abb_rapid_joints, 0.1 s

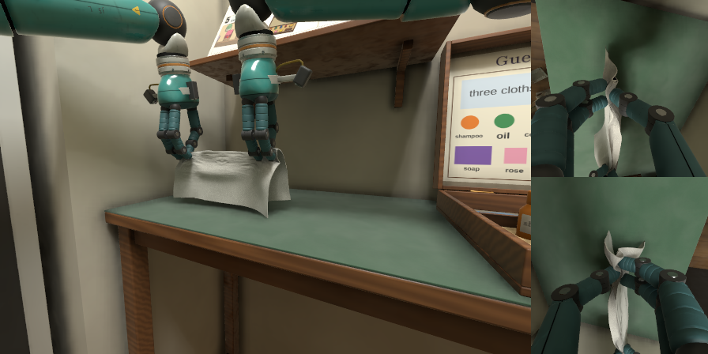R joints 128 38 -73 82 -92 98 94, 570 -1 113, 20 -8 -98, -91 36 -21, 0, tips 0 -8 143, 12 6 144, -12 7 145. L joints 118 57 -65 76 -90 92 24, 649 161 117, 18 -9 -98, 91 -37 20, 1, tips 0 -4 143, 12 -22 145, -12 -21 146. Torso joints 333. Base. Head 0 7. Camera 181 0 116, 99 0 -12, 0 -100 0
T_ROB_R: MoveAbsJ [128.3,37.8,-72.9,82.4,-92.0,98.1,93.8], vmax, fine, tool0;
T_ROB_R: g_MoveTo 0.0;
T_ROB_R: Set_thumb [0.0,-7.6,143.3];
T_ROB_R: Set_index [11.5,6.4,144.5];
T_ROB_R: Set_middle [-11.5,6.6,144.7];
T_ROB_L: MoveAbsJ [118.4,57.3,-64.8,76.4,-90.2,92.1,24.2], vmax, fine, tool0;
T_ROB_L: g_MoveTo 0.5;
T_ROB_L: Set_thumb [0.0,-3.9,143.0];
T_ROB_L: Set_index [11.5,-22.1,145.2];
T_ROB_L: Set_middle [-11.5,-21.0,145.9];
Set_torso [333.4];
Set_base [0.0,0.0,0.0];
Set_head [-0.1,6.8];

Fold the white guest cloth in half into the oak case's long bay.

T_ROB_R: MoveAbsJ [129.3,40.3,-72.7,86.1,-93.0,98.4,92.0], vmax, fine, tool0;
T_ROB_R: Set_thumb [0.0,3.6,137.8];
T_ROB_R: Set_index [11.5,-1.8,140.8];
T_ROB_R: Set_middle [-11.5,-1.6,141.2];
T_ROB_L: MoveAbsJ [119.2,59.1,-64.1,81.4,-91.1,91.8,30.6], vmax, fine, tool0;
T_ROB_L: g_MoveTo 0.0;
T_ROB_L: Set_thumb [0.0,-17.7,134.4];
T_ROB_L: Set_index [11.5,-11.7,142.1];
T_ROB_L: Set_middle [-11.5,-7.5,141.3];
Set_base [-0.2,0.1,0.0];
Set_head [-0.1,6.9];
